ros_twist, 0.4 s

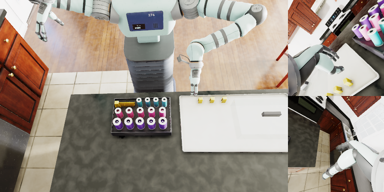R 327 -357 466, 0 0 -100, 83 -56 0, 81, tips 13 -10 103, 18 89 104, 3 90 105. L 439 227 136, 24 0 -97, -97 0 -24, 27, tips 13 -20 104, 17 -59 105, 3 -59 105. Base. Camera 952 82 1046, -47 -9 -88, -2 100 -10

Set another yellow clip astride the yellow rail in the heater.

right_twist: {linear: {x: 0.000, y: 0.001, z: 0.000}, angular: {x: 0.00, y: 0.00, z: 0.00}}
right_gripper: {position: 0.081}
right_thumb: {thumb_x: 0.000, thumb_y: 0.000, thumb_z: 0.000}
right_index: {index_x: 0.000, index_y: 0.000, index_z: 0.000}
right_middle: {middle_x: 0.000, middle_y: 0.000, middle_z: 0.000}
left_twist: {linear: {x: -0.006, y: 0.112, z: -0.109}, angular: {x: 0.00, y: -0.04, z: -0.01}}
left_gripper: {position: 0.027}
left_thumb: {thumb_x: 0.000, thumb_y: 0.000, thumb_z: 0.000}
left_index: {index_x: 0.000, index_y: 0.000, index_z: 0.000}
left_middle: {middle_x: 0.000, middle_y: 0.000, middle_z: 0.000}
cmd_vel: {linear: {x: 0.000, y: 0.000}, angular: {z: 0.000}}
